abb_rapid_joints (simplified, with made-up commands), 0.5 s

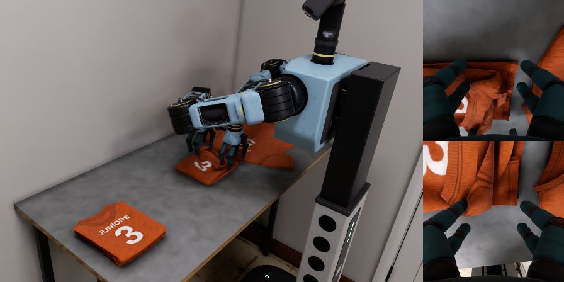R joints 75 11 -103 108 -108 85 10, 312 13 59, 0 -10 -100, 0 -100 10, 71, tips 18 -43 131, 19 44 131, -19 44 131, -19 -44 131. L joints 67 19 -86 84 -109 79 -25, 471 14 54, 0 -10 -100, 1 -100 10, 71, tips 19 44 131, 19 -44 131, -19 -44 131, -19 44 131. Torso joints 730. Base. Camera -327 1063 747, 52 -73 -45, -79 -61 8
T_ROB_R: MoveAbsJ [75.4,11.2,-103.3,107.8,-108.2,85.2,9.8], v10, fine, tool0;
T_ROB_R: g_MoveTo 71.0;
T_ROB_R: Set_thumb [18.3,-43.5,131.3];
T_ROB_R: Set_index [18.6,43.7,131.2];
T_ROB_R: Set_middle [-18.6,43.7,131.2];
T_ROB_R: Set_ring [-18.6,-43.7,131.1];
T_ROB_L: MoveAbsJ [67.0,18.9,-86.0,83.9,-109.2,79.0,-24.7], v10, fine, tool0;
T_ROB_L: g_MoveTo 71.2;
T_ROB_L: Set_thumb [18.6,43.8,131.0];
T_ROB_L: Set_index [18.6,-43.5,131.2];
T_ROB_L: Set_middle [-18.6,-43.9,131.2];
T_ROB_L: Set_ring [-18.6,43.9,131.5];
Set_torso [730.1];
Set_base [0.0,0.0,0.0];

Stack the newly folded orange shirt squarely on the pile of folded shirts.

T_ROB_R: MoveAbsJ [75.2,4.9,-101.8,101.6,-106.6,86.3,9.4], v60, fine, tool0;
T_ROB_R: g_MoveTo 71.3;
T_ROB_R: Set_thumb [18.3,-43.3,131.3];
T_ROB_R: Set_index [18.6,44.0,131.2];
T_ROB_R: Set_middle [-18.6,44.1,131.2];
T_ROB_R: Set_ring [-18.6,-44.1,131.1];
T_ROB_L: MoveAbsJ [67.0,22.4,-85.8,87.5,-108.9,79.3,-24.6], v30, fine, tool0;
T_ROB_L: g_MoveTo 71.5;
T_ROB_L: Set_thumb [18.6,43.6,131.0];
T_ROB_L: Set_index [18.6,-43.9,131.2];
T_ROB_L: Set_middle [-18.6,-44.2,131.2];
T_ROB_L: Set_ring [-18.6,44.3,131.4];
Set_base [0.0,0.1,0.0];
